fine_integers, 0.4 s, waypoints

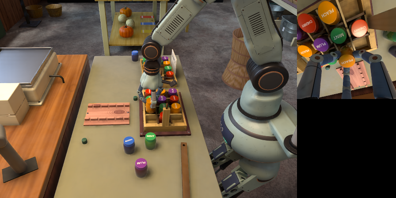R 389 -59 92, 0 0 -100, 78 62 0, 34, tips 0 -24 146, 22 13 146, -22 13 146. Base. Camera 436 700 715, -4 -78 -63, -100 4 1
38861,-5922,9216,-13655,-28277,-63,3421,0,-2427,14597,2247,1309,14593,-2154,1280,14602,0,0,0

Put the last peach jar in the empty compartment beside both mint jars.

38858,-5931,6937,-13664,-28280,-65,1959,0,-548,13765,-57,-71,13368,217,-79,13304,8,-10,0
